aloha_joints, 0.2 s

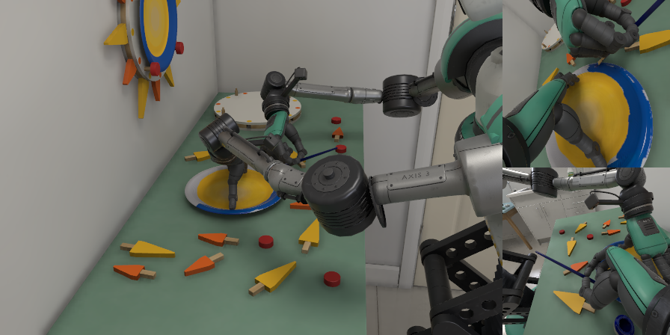R joints 47 46 -31 88 112 -94 -23, 437 -176 62, -63 32 -71, 42 91 4, 0, tips 17 38 106, 19 54 108, 7 45 62, -10 43 56, -22 42 51. L joints 79 1 -70 52 86 -62 -44, 575 -133 2, 0 0 -100, -8 100 0, 96, tips 15 37 106, 21 -130 107, 4 -131 107, -13 -131 105, -31 -125 83. Torso joints 191. Base. Camera 331 878 603, 18 -87 -46, -98 -19 -3
[1.385, 0.009, -1.225, 0.903, 1.504, -1.090, -0.770, 1.00, 0.015, 0.037, 0.106, 0.021, -0.130, 0.107, 0.004, -0.131, 0.107, -0.013, -0.131, 0.105, -0.031, -0.125, 0.083, 0.818, 0.809, -0.545, 1.529, 1.952, -1.634, -0.408, 0.00, 0.017, 0.038, 0.106, 0.019, 0.054, 0.108, 0.007, 0.045, 0.062, -0.010, 0.043, 0.056, -0.022, 0.042, 0.051, 0.191, 0.000, 0.000, 0.000]

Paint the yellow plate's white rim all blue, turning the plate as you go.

[1.380, 0.005, -1.225, 0.891, 1.508, -1.091, -0.785, 1.00, 0.015, 0.036, 0.107, 0.021, -0.129, 0.107, 0.004, -0.130, 0.109, -0.013, -0.131, 0.105, -0.031, -0.125, 0.083, 0.949, 0.732, -0.598, 1.318, 1.935, -1.818, -0.552, 0.00, 0.020, 0.059, 0.095, 0.026, 0.030, 0.081, 0.007, 0.045, 0.062, -0.010, 0.043, 0.056, -0.022, 0.042, 0.051, 0.191, 0.000, 0.000, 0.000]
